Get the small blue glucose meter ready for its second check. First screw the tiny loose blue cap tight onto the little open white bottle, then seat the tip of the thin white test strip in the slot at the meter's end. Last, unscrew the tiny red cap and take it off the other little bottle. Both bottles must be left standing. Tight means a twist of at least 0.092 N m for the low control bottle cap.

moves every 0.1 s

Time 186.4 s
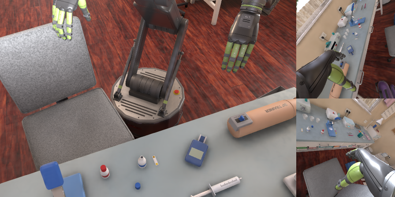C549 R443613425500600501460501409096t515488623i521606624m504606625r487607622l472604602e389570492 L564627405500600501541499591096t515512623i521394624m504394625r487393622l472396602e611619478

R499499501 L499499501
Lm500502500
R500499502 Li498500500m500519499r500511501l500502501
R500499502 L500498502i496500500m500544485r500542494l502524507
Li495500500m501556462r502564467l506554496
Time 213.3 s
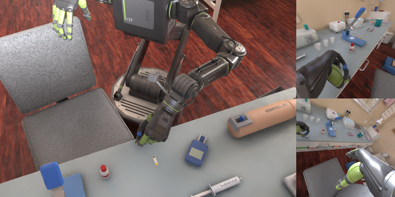C549 R443613425500600501459501409096t515488623i521606624m504606625r487607622l472604602e403598495 L490671357441580510522504598004t518467606i518441608m507455563r490457556l478459551e576647432

L498500501499528500500t500498499i501504498
L499500502500526500500t500499499m500500501r500501501l501500501
L498500502500524500500t500498499
L498500502499521500500t500497498i501505498
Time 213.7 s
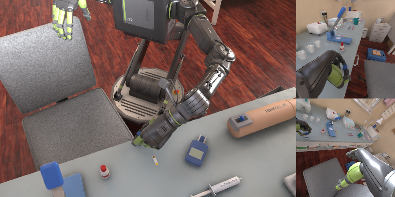C549 R443613425500600501459501409096t515488623i521606624m504606625r487607622l472604602e403598495 L490671357447579529553505585004t519467606i519441608m507455564r490458557l479459552e566649428

L498500502499518500500r500499499
L499500502499511499500t500496498i501506498m500500499l500500499
Lt500495498i501507497
hold
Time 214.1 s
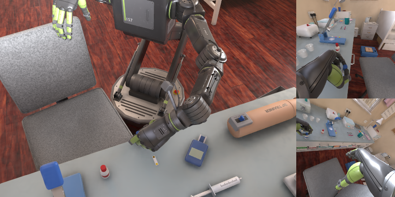C549 R443613425500600501459501409096t515488623i521606624m504606625r487607622l472604602e403598495 L490671358452580537567505574004t519467606i519441608m507455564r490457556l478459551e557648426

hold
hold
hold
Ri499500500m500493500r500499500
Ri497500500m500467494r500480501l501492504
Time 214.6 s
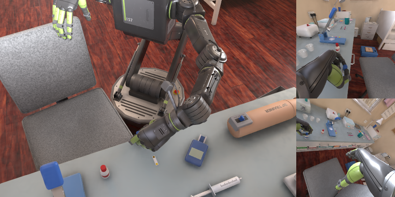C549 R443613425500600501459501409096t515488623i521606624m504605625r487606622l472604602e403598495 L490671358452580537567505574003t519467606i519441608m507455563r490457556l478459551e557648426

Ri495500500m501444473r501448487l503463506
Ri495500500m502448457r502437457l507439486
Rm501471460r502457447l507445457
Rr502485460l504473453
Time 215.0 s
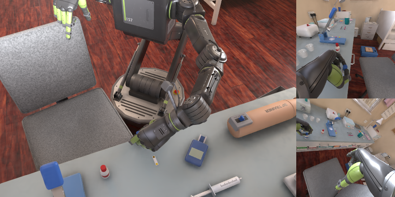C549 R443613425500600501459501409073t515488623i516605624m505547592r489545595l476553601e403598495 L490671358452580537567505574003t519467606i519441608m507455563r490457556l478459551e557648426

Rm501498492r501498486l501496471
Rm501500494r500500498l500500493
Rr500500497l500500497
Rm500500497l500500498
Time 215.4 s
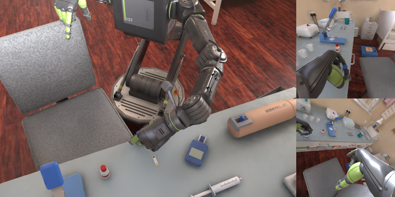C549 R443613425500600501459501409072t515488623i515605624m506544575r490540569l479538562e403598495 L490671358452580537567505574003t519467606i519441608m507455563r490457556l478459551e557648426

R500499501t500503501i500494501
R503503494498500497500t500512501i500483498 L501500501
R508508484495501495500i500483497
R512514476494502492500t500512500i500485489 L501500500
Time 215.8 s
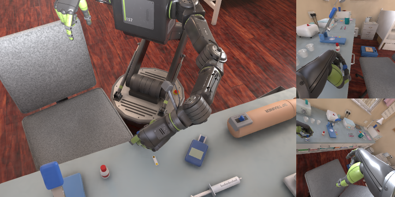C549 R444614422502600499459500409058t515495625i515593624m506544574r490540567l479539560e403600494 L490671358452580537566505574003t519467606i519441608m507455563r490457556l478459551e557648426

R514517470493503491500t500509496i501487485
R515518468492503490500t500511490i501489487 L500500500
R516518468491503490500t500512483i501492493
R516518468491503490500t500510485i500498498
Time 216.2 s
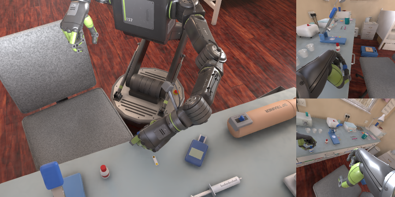C549 R453623407518597486454496411032t516512615i516575608m506543574r490540566l479539560e406607488 L491671357452580537567505574003t519467606i519441608m507455563r490457556l478459551e557647426

R516518467491503490500t501509493 L501500501t499495497m500499499
R516518467491503489500t500504502i501493499m500500499r500500499l500500499
R516518468491503490500t500500501i500498500m499500500l500501500
R516520468491503490500t500505497i500496499m500500499l500500499
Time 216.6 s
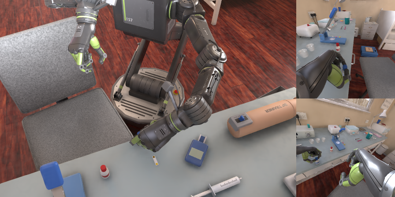C549 R461631391531591473450492414023t516519610i517570607m506544574r490540566l479539559e410615481 L491671357453580537567505574004t519467606i519441608m507455563r490457556l478459551e557647426

R516521469491502490500t501516492i502490495m500500497r500500498l500501498
R517523471491502490500t503524490i504480490r500500497l501500497
R517525473491501490500t500497501i499504502m500500501r500500501l501500501
R518529476491501491500l500500502
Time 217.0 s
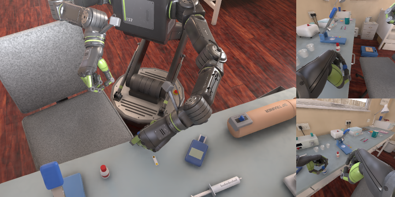C549 R469642377544581462446489416000t518536602i519558601m506543571r490540564l479539557e415625476 L491671357452580537567505574004t519467606i519441608m507454562r490457556l478459551e557647426

R518532480492500491500r500500502l500500502
R519533483492499491500t500494501m500500501e509523493
R518534484491499492500e509521495
R518534485491499492500e511527495
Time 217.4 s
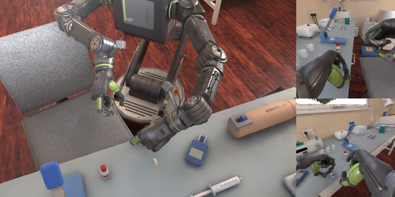C549 R478656369554570453445486417021t517522607i517572608m506543574r490540566l479539559e419635473 L491671357452580537567505574004t519467606i519441608m507454562r490457556l478459551e557648426

R518535486492499492500
R517532487493499493500
R514528489494499494500
R511522491495499495500
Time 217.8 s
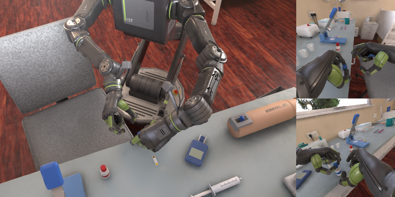C549 R486670362562558448446484418021t517521606i517572608m506543574r490540566l479539559e425648471 L491671357452580537567505574004t519467606i519441608m507454562r490457556l478459551e557648426

R509517493496499496500
R505509496497500498500
R502502500
hold
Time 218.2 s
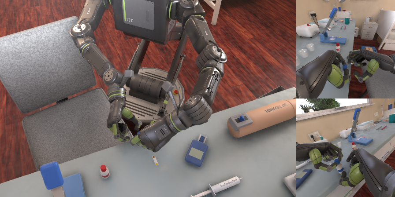C549 R489675360565554446446482418021t517521606i517572608m506543574r490540566l479539559e429653471 L491671357452580537567505574004t519467606i519441608m507454562r490457556l478459551e557648426

hold
R499499501
R499499501
hold
R499497502
hold
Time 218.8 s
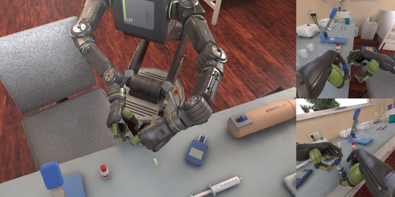C549 R489675360564554446445482418021t517521606i517572608m506543574r490540566l479539559e429653471 L491671357452580537567505574004t519467606i519441608m507454562r490457556l478459551e557648426

R498498501 Lt498495498
R499499501
hold
hold
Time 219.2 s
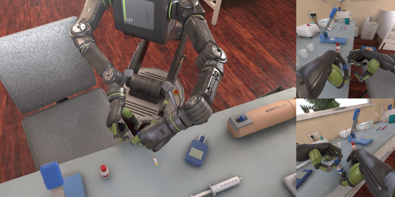C549 R489675360564554446445482418021t517521606i517572608m506543574r490540566l479539559e429653471 L491671357452580537567505574004t518467606i519441608m507454562r490457556l478459551e557648426

R505501498500500499500
R510503495501499499500
R511504494
R509502495i500499500
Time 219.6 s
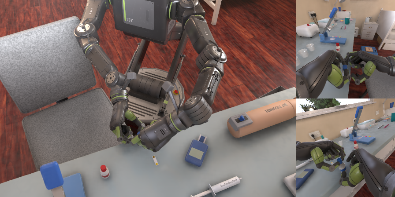C549 R492676358565554447446484417021t517521606i517572608m506543574r490540566l479539559e435652470 L491671357452580537567505574004t518467606i519441608m507454562r490457556l478459551e557648426

R508502496t500503499i501497499m500500499
R506501497500500500500t500501500i500499500m500500501
R504501498t500504499i501496499m500500499r500500499
R503500499t500500501i500500501m500500501r500501500
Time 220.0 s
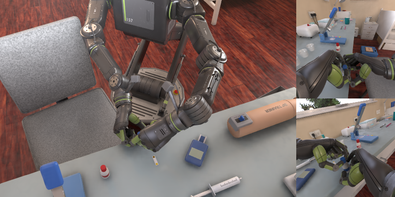C549 R495677356566554447446484417018t517523606i517570607m506543574r490540566l479539559e441652470 L491671357452580537567505574004t518467606i519441608m507454562r490457556l478459551e557648426

R501500501501500500500i500501500
R500499502t500499500r500500501
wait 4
R500499502
hold
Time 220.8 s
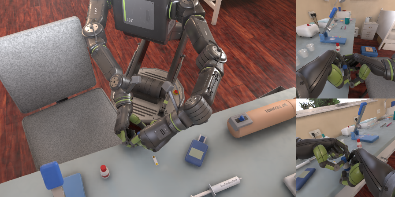C549 R496678356565554447446485417018t517523606i517571607m506543575r490540566l479539559e442652469 L491671357452580537567505574004t518467606i519441608m507454562r490457556l478459551e557648426

R500499502
hold
hold
Rt500505500i500495500
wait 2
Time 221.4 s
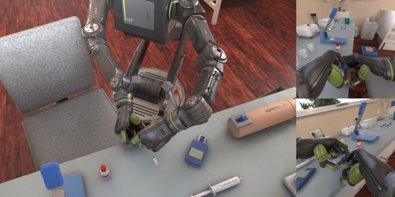C549 R496678356565554447446485417014t517527606i517568608m506543575r490540566l479539559e442652469 L491671357453580537567505574004t518467606i519441608m507454562r490457556l478459551e557648426

Ri501495500
Ri500501500
Rt501501500i500501500
Rt501503500
hold
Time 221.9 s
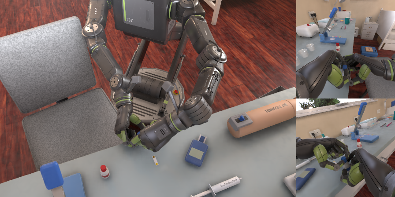C549 R496678356565554448446485417011t518530606i517568608m506543575r490540566l479539559e442652469 L491671357452580537567505574004t518467606i519441608m507454562r490457556l478459551e557648426

Rt500504500
Rt500502499i500496499m500500499r500500499
Rt500506497i501491497m500500497r500500497l500500497
Rt501510495i502488495
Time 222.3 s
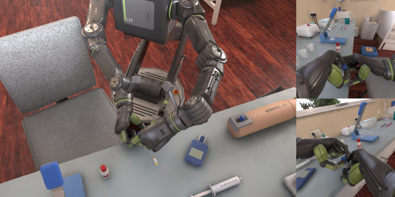C549 R496678356565554448446485417008t518531606i517566608m506543573r490540565l479539558e442652469 L491671357453580537567505574004t518467606i519441608m507454562r490457556l478459551e557648426

Rm500500497r500500497l501500497
Rt501511495i502489495m500500497r500500497l501501498
Rm500500497r500500497l501501498
Rm500500497r500500497l500500498
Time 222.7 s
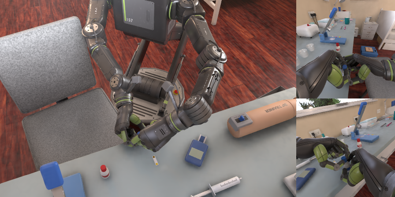C549 R496678356566554448446485417008t518532606i517565607m506543569r490540561l479540555e442652469 L491671357453580537567505574004t518467606i519441608m507454562r490457556l478459551e557648426

Rm500500497r500500497l500500498
Lt500497498i501505497
Rm500500497r500501497l500501498 Lt500499499i500502499
Lt500501500i500499500
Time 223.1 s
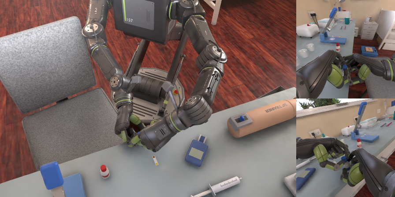C549 R496678356566554448446485417007t518532606i517565607m506543566r491540559l479540553e442652469 L491671357453580537567505574004t518467606i519441608m507454562r490457556l478459551e557648426

Rm500500497l500501498 Lt500504501i500497500
Rm500501498r499501499 Lt500506501i500495500
R500498502 Lt499506501i499493499m500501505r500501502l500500503
Lt499504500i499496500m500501506r500502506l500501503
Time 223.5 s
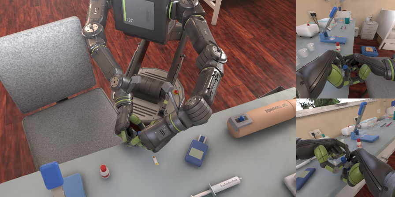C549 R496678356566554448446485417008t518532606i518565607m506544563r490541557l478541551e442652469 L491672357453580537566505575013t518473607i518435608m507455565r490458557l478459552e557648426

Rm500501499r500502499 Lt499500500m500500506r500501505l501502506
L500498501500498501500m500500506
L500498501502491502500t500498500m500501505r500500502l500500503e516502503
L500499501503484503500m500501504r500500502l500500502
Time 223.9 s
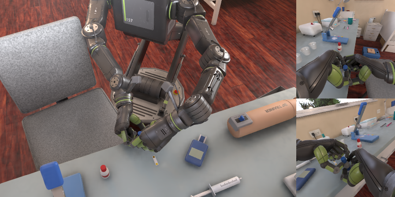C549 R496678356566554448446485417008t518532606i518565607m506545562r490543556l478541551e442652469 L491672357448578534559505580012t517472607i518434608m507456572r490458562l479460557e560648427

L501498502503478505500l500500502
L501498502503474507500m500500501r499500502
L500498502503472507500
L499498503503472508500l500500501
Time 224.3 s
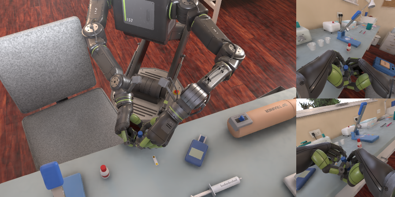C549 R496678356565554448446485417008t518532606i518565607m506545562r490543556l478541551e442652469 L491672357432572513523505597012t517472607i518434608m507456574r490459565l479461559e576650432

L499498503502473509500r500501501
L499499503502474509500e513503507
L499499503501475508500e505516505
L500500502501473508500r500501501
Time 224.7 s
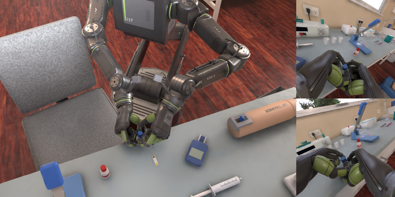C549 R496677356565554447446485417008t518532606i518565607m506545562r490543556l478541551e442652469 L490672357424563486484503599011t517472607i518434608m507456574r490459565l478461560e582652436

L500498501499473509500
L499497501498476508500
L499498501498481506500
L499498501499489503500
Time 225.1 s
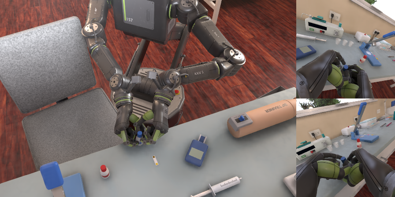C549 R496678356566554448446485417008t518532606i518565607m506545562r490543556l478541551e442652470 L490671356426554460454502589011t517471607i518434608m507456574r490460566l478461560e579659435

Lt501501500
hold
hold
L498499502500499500500
L498499503500498500500t501496500i501505500
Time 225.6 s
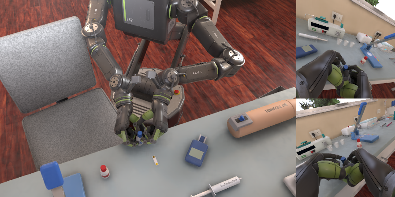C549 R496678356566554448446485417008t517532606i518565607m506545562r490543556l478541551e442652470 L490671356427554458452502588010t517470606i518434608m507456574r490460566l478461560e579659435

hold
Li500506499
Lt500498500i500505499
Lt500503500i500501500
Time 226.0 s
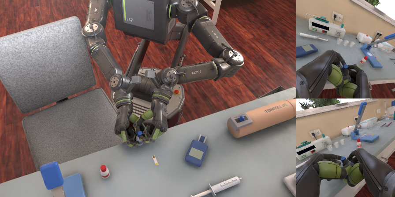C549 R496678356566554448446485417008t517532606i518565607m506545562r490543556l478541551e442652470 L490671356427554458451502587004t517467606i518440608m507456574r490460566l478461560e578660435

Lt501499498i501503498m500500499r500499499l501500499
Lt501495497i501506496m500500497r500500497l501500497
Lt501493496i501508495
L499499501500501500500t501494497m500500497r500500497
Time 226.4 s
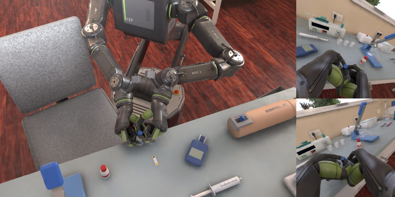C549 R496678356566554448446485417008t517532606i518565607m506545562r490543556l478541551e442652470 L490671356427554458452502588003t518466605i518441607m507456571r490460564l479461557e578660435

L499499501500508500500t501493497i502509496m500500497r500500497l501500498
L499500501500515499500m500500497l501500498
Ri502491497 L500500500500521499500m500500497r500500497l500500498
L500499500500524500500m500500497r500500497l500500498
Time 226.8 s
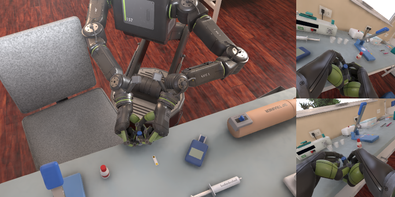C549 R496678356566554447446485417008t518532606i518565607m506545562r490543556l478541551e442652470 L490671357419555478475502597002t518466605i519441607m507456567r490460560l479461555e582657437

L500499500500523500500
L500499500500521500500m500500497r500499497l500499498
L499499500500519500500
L499499500499520499500
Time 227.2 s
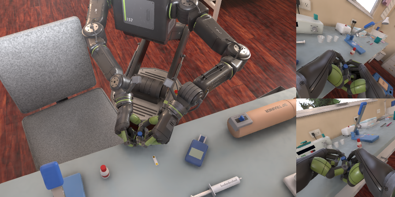C549 R496678356566554448446485417008t518532606i518565608m506545562r490543556l478541551e442652470 L490671357416554501502501600002t518466605i519441607m507456564r490460558l478460553e583654436

L499499501499521499500t500493497m500499498r500499499l500499498e483514493
L499499501500522500500
L498500501500524500500
L498500501500525500500r500499499
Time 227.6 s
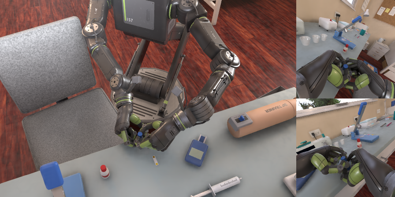C549 R496678356565554448446485417008t518532606i518565608m506545562r490543556l478541551e442652469 L490671357421555528534502594003t518466605i519441607m507455562r490459557l478459551e573658432

L498500502500523500500
L497500503500518500500
L498500503500510500500
hold
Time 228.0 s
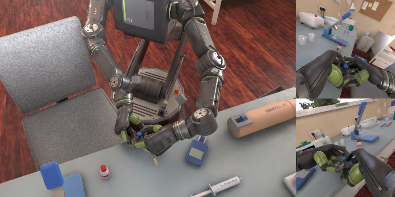C549 R496678356566554448446485417008t518532606i518565608m506545562r490543556l478541551e442652469 L490671358430554547557502582003t518466606i519441607m507455562r490458556l478459551e558655427

hold
hold
Lt500495498i500505498r500499500
Lt500499500i500501500r500499500
Lt500502500i500499500r500501500
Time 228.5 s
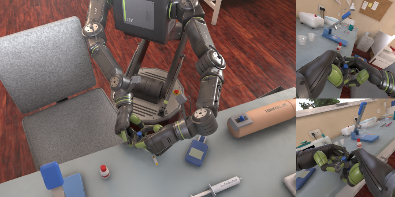C549 R496678356566554448446485417008t518532606i518565608m506545562r490543556l478541551e442652470 L490671358430554547557502582003t518466606i519441607m507455562r490457556l478459551e558655427

Lt500504500i500497500r500501500
Lt500505501i500496499
Lt500503501i500497500
L499498502t500501500
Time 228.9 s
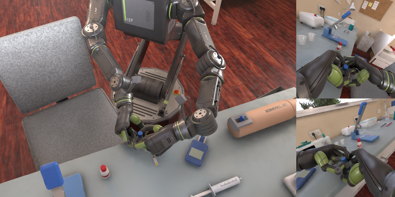C549 R496678356566554448446485417008t517532606i518565608m506545562r490543556l478541551e442652469 L490672358430554547557502582009t519471606i519438607m507455562r490458556l478459551e558655427

Li499498500m500501504r500501502l501501502
L500498502499498500500t499500499i499498500m500502507r500501506l501502505
L501498501499490500500t499500500m500502507
L501498501500482499500m499500506
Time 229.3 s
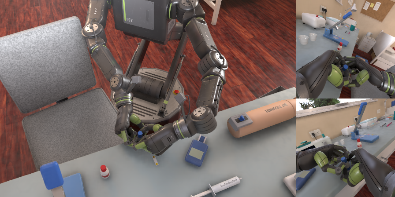C549 R496678356566554448446485417008t517532606i518565608m506545562r490543556l478541551e442652469 L490672358428555542552502586010t518471606i518435607m507457569r491460561l479461555e563657428

L501497502500476499500i500500501m499499505r500500502l500500502
Rt503510495i501490495 L500497502500471500500r500500502e544493517
L499498503500473501500l500500502
L499497504500478502500r500500502
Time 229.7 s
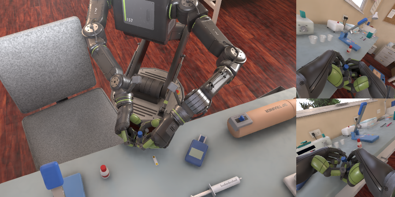C549 R496678356566554448446485417008t519532606i518565607m506545562r490543556l478541551e442652469 L490672357418555512515502599011t518471606i518435608m506456573r490460563l479461557e580655435

L498498503500480501500m500500501r500500502l500500502
L499498502500481500500
L499498502500479500500r500500501
L500498502500478501500l500500501
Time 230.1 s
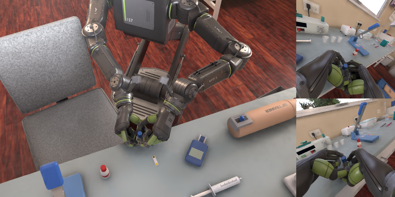C549 R496678356565554448446485417008t520532606i518565607m506545562r490543556l478541551e442652469 L490672357417555491490502599011t518471606i518435608m506456574r490460565l478461559e584653437

L499497501500477501500
L499498501500476501500
L498498502500479501500
L498498502500488500500
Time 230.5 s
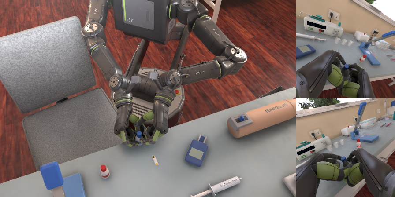C549 R495678356566554447446485417008t519532606i518565607m506545562r490543556l478541551e442652470 L490671356426554461455502589009t517470606i518435608m506456574r491460566l478461559e580657435

L498498501500496500500t501502501
L498499501
Rt500510496 Lt501503501
hold
